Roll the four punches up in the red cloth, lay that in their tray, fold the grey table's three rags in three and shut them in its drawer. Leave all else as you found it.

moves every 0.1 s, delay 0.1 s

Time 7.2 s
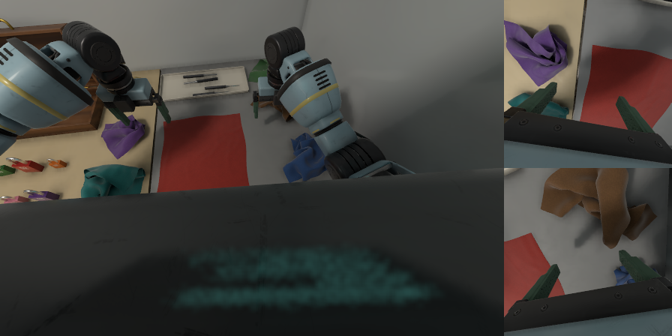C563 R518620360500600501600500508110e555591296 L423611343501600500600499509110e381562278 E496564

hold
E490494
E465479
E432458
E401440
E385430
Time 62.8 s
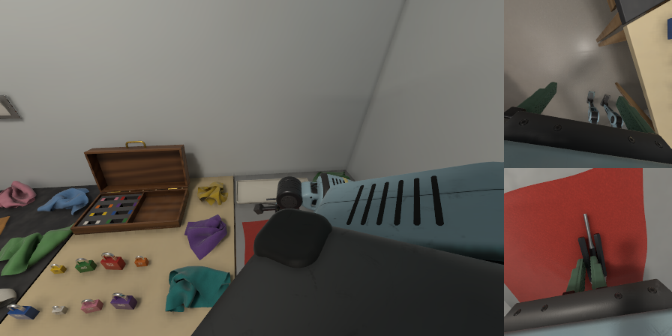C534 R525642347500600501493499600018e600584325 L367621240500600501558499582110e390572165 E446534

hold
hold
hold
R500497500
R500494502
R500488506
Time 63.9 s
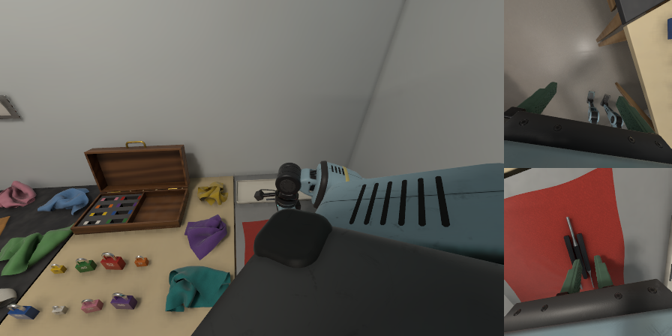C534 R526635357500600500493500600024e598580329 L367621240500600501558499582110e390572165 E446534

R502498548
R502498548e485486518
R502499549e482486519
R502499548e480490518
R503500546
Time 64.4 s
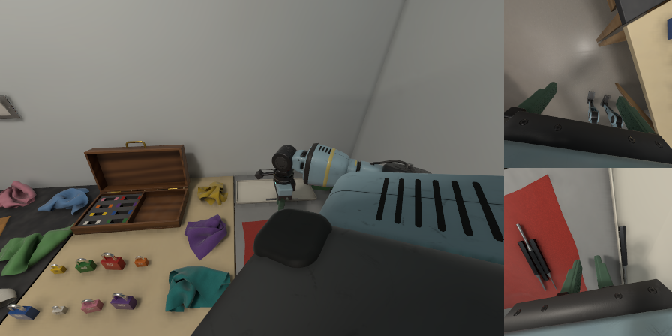C534 R527634383500600499493501600024e590573339 L366621240500600501558499582110e390572165 E446534

R502501542
R501505532
R500510522
R499510513
R499506506
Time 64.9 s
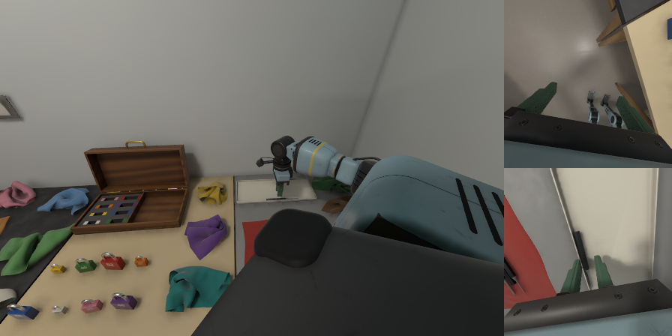C534 R528636402500600499493501600024e579577344 L367621240500600501558499582110e390572165 E446534

hold
R500501500
hold
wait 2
R500501500
R500503499501501500500
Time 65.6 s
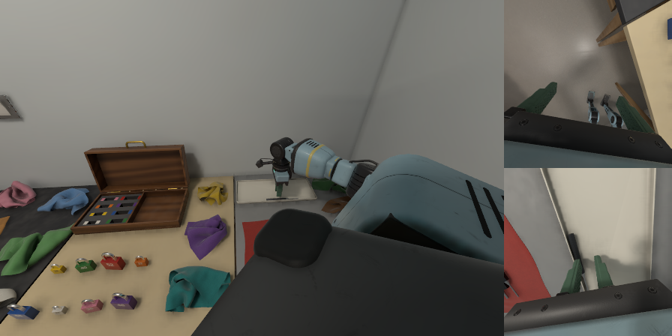C534 R528638404500600500493500600024e577578344 L367621240501600501558499582110e390572165 E446534

R500505499
R500504499
hold
R500501500
hold
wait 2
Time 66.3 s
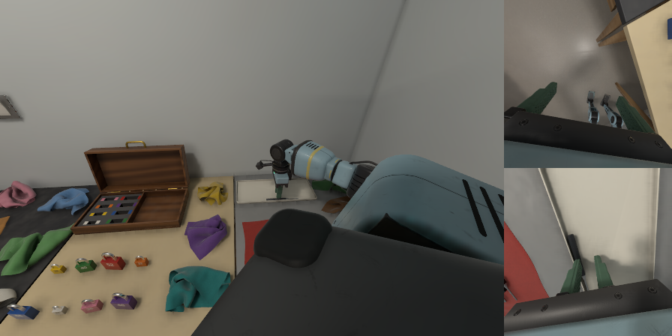C534 R528640403500600500494500600024e577579344 L367621240501600501558499582110e390572165 E446534

hold
R500501500
R500502500
R500503500
R500503500
hold
R499502500
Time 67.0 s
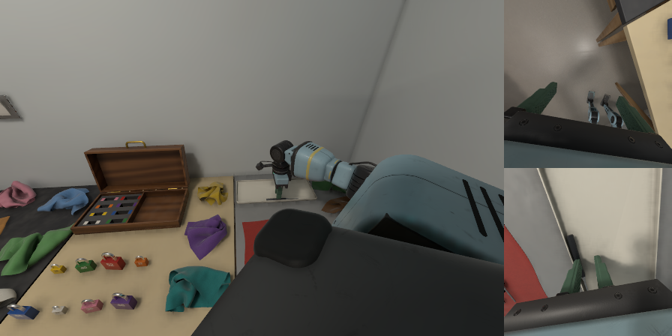C534 R528641403500600500494500600024e577579344 L367621240501600501558499582110e390572165 E446534

R499503500
R500503500
R500500500
hold
hold
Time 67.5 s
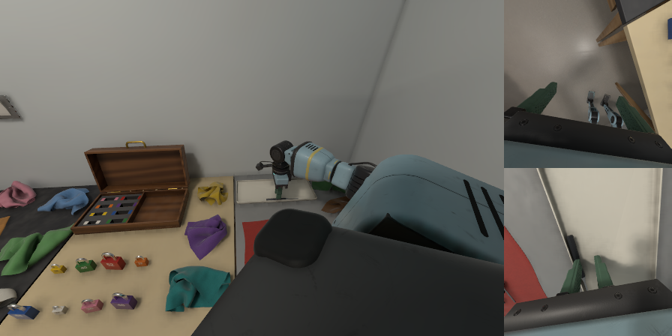C534 R528641403500600500494500600024e577580344 L367621240501600501558499582110e390572165 E446534

hold
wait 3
R500501500
R500501503
R500501505
R499501507
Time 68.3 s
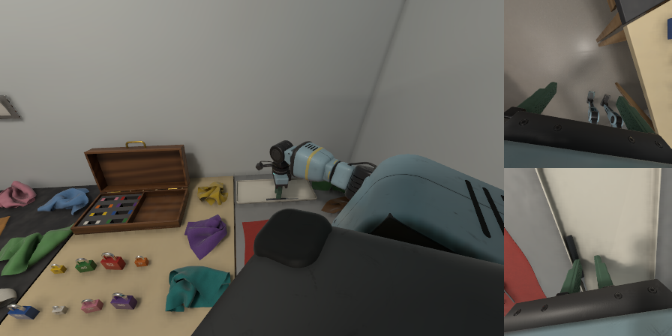C534 R528641404500600500494500600024e577580344 L367621240500600501558499582110e390572165 E446534

R499501507
R500501507
R500501507
R500500506
R499500504
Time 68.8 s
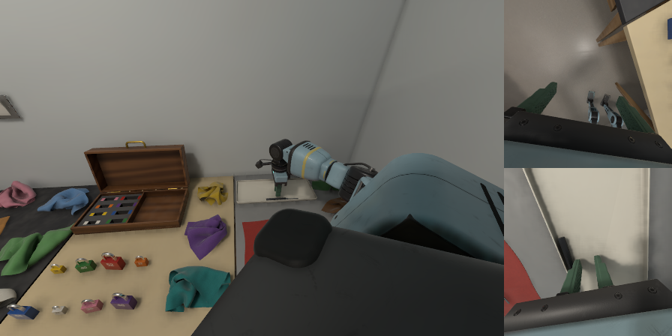C534 R527641408500600500494500600024e573581345 L367621240501600501558499582110e390572165 E446534

R500500502
hold
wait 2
R500499500501500500500
R500499500503500500500
R500498499507500500500
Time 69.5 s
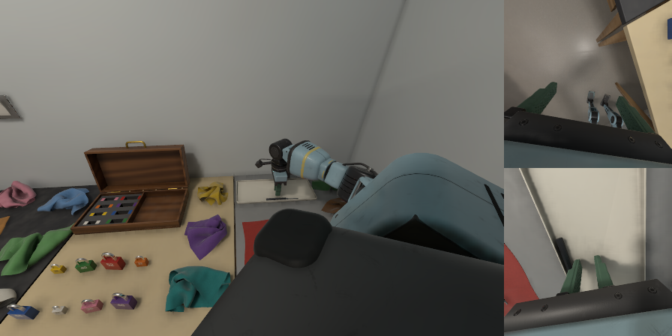C534 R527641408500600501494499600024e572581345 L367621240501600501558499582110e390572165 E446534

R500497497510500501500
R500496497513500501500
R500495497515500501500
R499494496515500501500
R499494496515500501500
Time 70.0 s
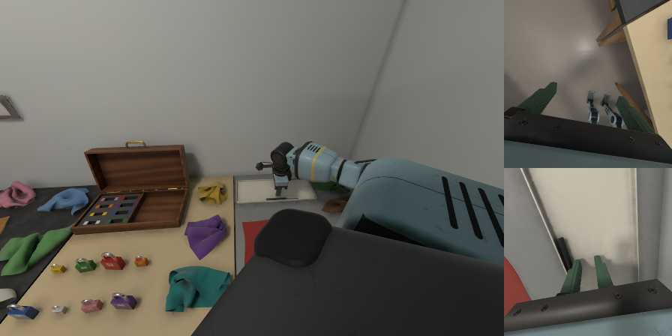C534 R527639407499598521494479598024e583575343 L367621240501600501558499582110e390572165 E446534

R499494496515500501500
R499494496515499501500
R499494496515499501500
R500496495514500501500
R501498495510500501500
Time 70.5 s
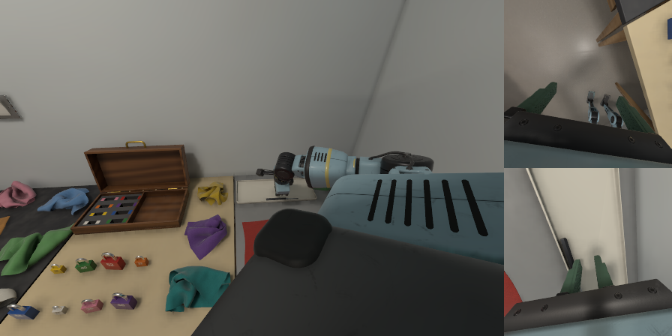C534 R526636405497588547494453588024e592568339 L367621240501600501558499582110e390572165 E446534

R500501495507500500500
R500503496
R500505496501500500500
R500504497
R500503498
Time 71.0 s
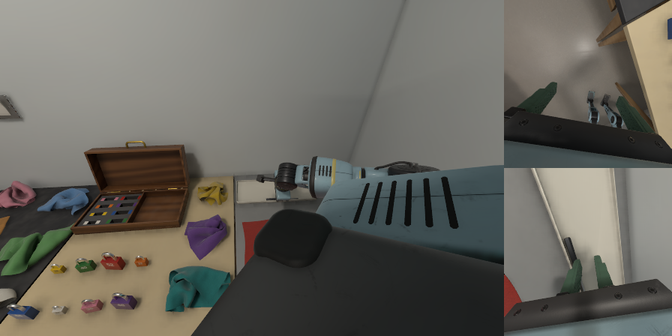C534 R526636402496582557494443582024e595573336 L367621240501600501558499582110e390572165 E446534

hold
hold
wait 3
R500501500
hold
R500501501
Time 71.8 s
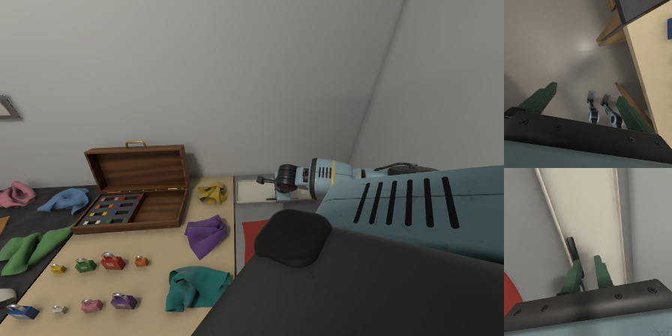C534 R526637402496582557494443582024e595573335 L367621240500600501558499582110e390572165 E446534

hold
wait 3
R500501500
R500502500
R500503500
R500503500
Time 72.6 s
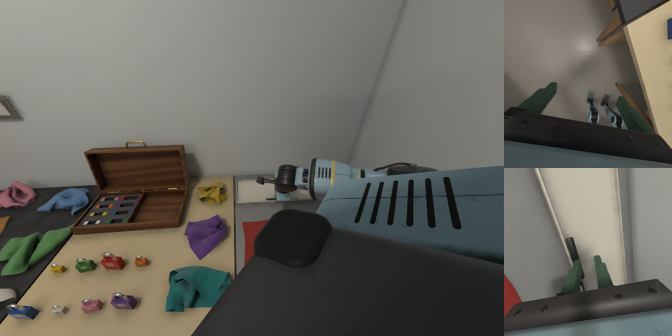C534 R526638402496582557494443582024e594573336 L367621240501600501558499582110e390572165 E446534

R500500500
hold
hold
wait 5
R500500501
R500501502
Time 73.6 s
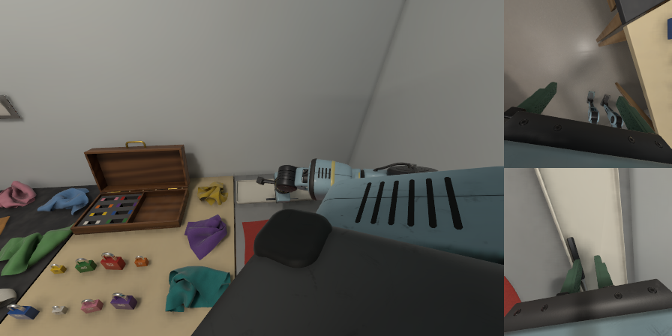C534 R526638402496582557494443582024e594573336 L367621240501600501558499582110e390572165 E446534

R500501502
R500502503
R500502505
R500502506
R500503506
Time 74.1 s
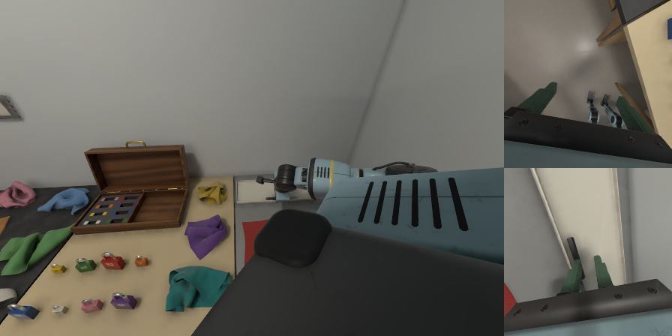C534 R526638404496582557494443582024e593573336 L367621240500600501558499582110e390572165 E446534

R500503505
R500503505
R501503505
R501503504
hold
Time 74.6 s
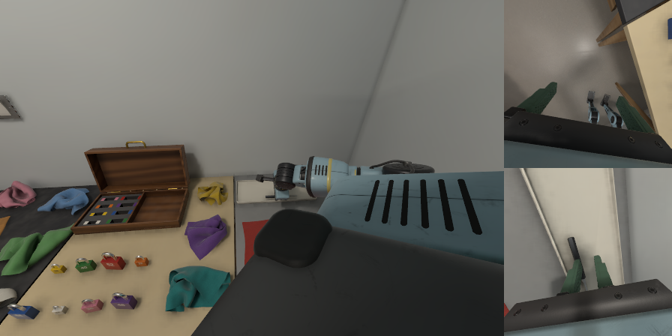C534 R526638407496582557494443582024e592572338 L367621240501600501558499582110e390572165 E446534

hold
hold
R500501501
R500499501498500500500
R501498500496500500500
R501498499492500500500
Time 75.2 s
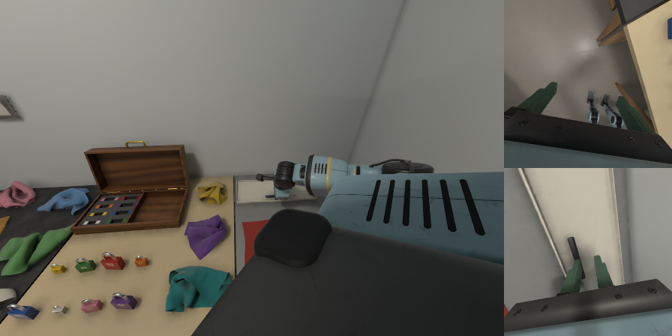C534 R526638407496583555494445583024e592572338 L367621240501600501558499582110e390572165 E446534

R501500498488500499500
R501502498486500499500
R501503498485500499500
R502503497484501499500
R501502497484500499500
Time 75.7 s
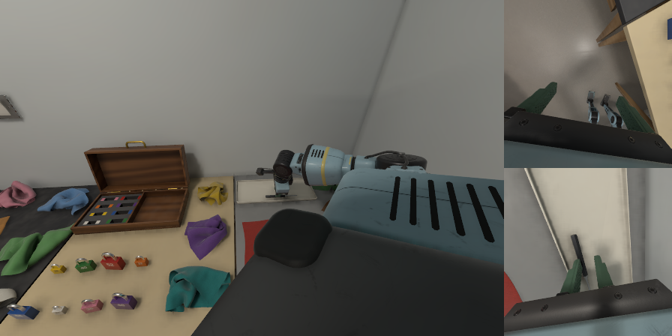C534 R527639406498594535494465594024e589568341 L367621240500600501558499582110e390572165 E446534

R501503496484500499500
R501503497484500499500
R501502497485500499500
R500501497488500499500
R500501498492500500500
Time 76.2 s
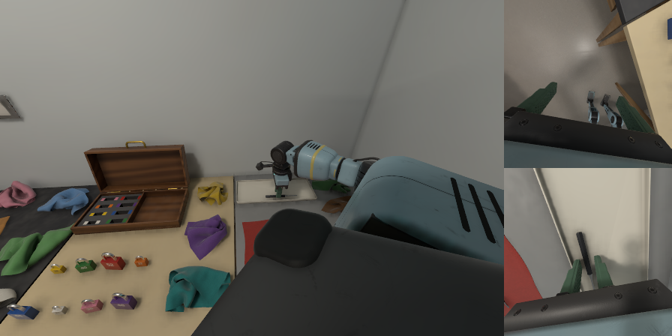C534 R528640404500600506494494600024e580576344 L367621240500600501558499582110e390572165 E446534

R500501499495500500500
hold
hold
hold
hold
R500502500
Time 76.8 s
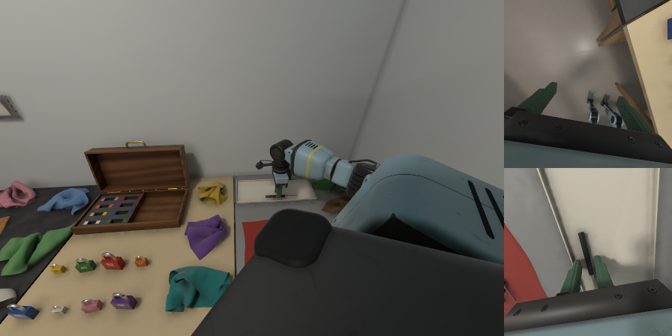C534 R528640404500600500494500600024e577578345 L367621240500600501558499582110e390572165 E446534

R500504500
R500505500
R500504500
R500503500
hold
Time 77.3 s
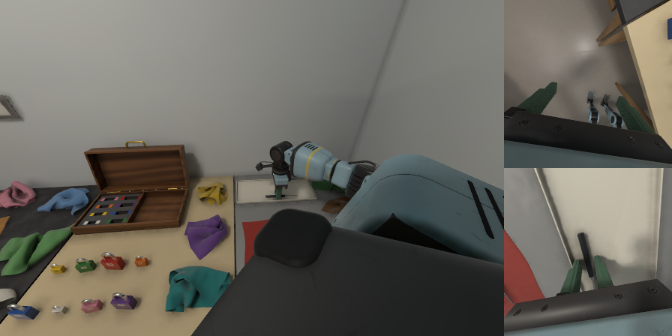C534 R527642404500600500494500600024e577579344 L367621240501600501558499582110e390572165 E446534

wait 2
R500501500
hold
R500502500
R499502500
R500503500
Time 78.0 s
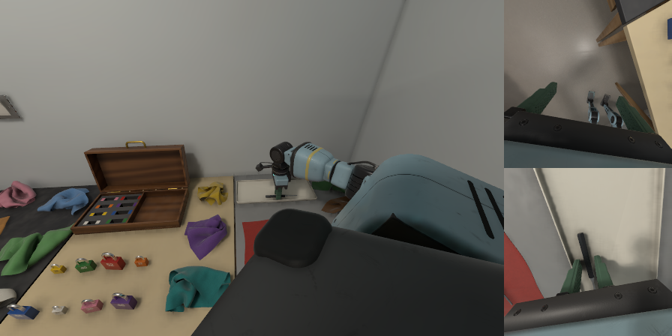C534 R528643404500600500494500600024e576579344 L367621240501600501558499582110e390572165 E446534

R500503500
R500503500
R500502500
R500500500
hold
hold
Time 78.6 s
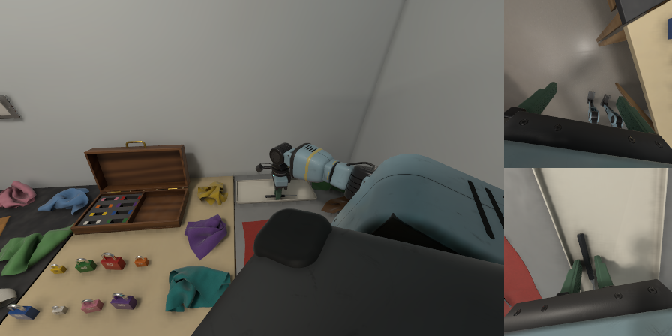C534 R527644404500600500494500600024e576580344 L367621240501600501558499582110e390572165 E446534

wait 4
R500500500500500500496
hold
R500500500500500499496
hold
R500500500500500500496
